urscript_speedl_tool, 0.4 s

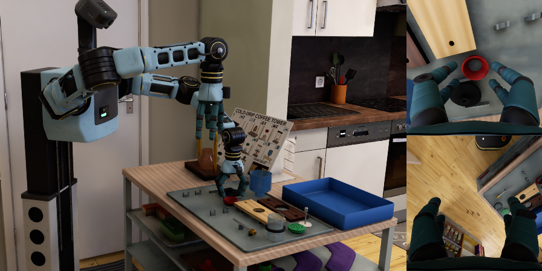R 26 296 1312, 0 100 0, 21 0 98, 112, tips 19 -66 131, 19 66 131, -19 66 131, -19 -66 131. L 124 637 1747, 0 100 0, -97 0 -25, 57, tips 19 36 131, 19 -37 131, -19 -36 131, -19 36 131. Base. Camera 1509, 1 23 97, 100 -3 0

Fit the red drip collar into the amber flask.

speedl(in_tool([0.000, 0.000, 0.000, 0.00, 0.00, 0.00]), a=5) # right
rq_move(0) # right
set_thumb([0.000, 0.000, 0.000]) # right
set_index([0.000, 0.000, 0.000]) # right
set_middle([0.000, 0.000, 0.000]) # right
set_ring([0.000, 0.000, 0.000]) # right
speedl(in_tool([0.002, 0.000, 0.036, 0.00, 0.00, 0.00]), a=5) # left
rq_move(124) # left
set_thumb([0.000, 0.000, 0.000]) # left
set_index([0.000, 0.000, 0.000]) # left
set_middle([0.000, 0.000, 0.000]) # left
set_ring([0.000, 0.000, 0.000]) # left
set_base([0.000, 0.000, 0.000])
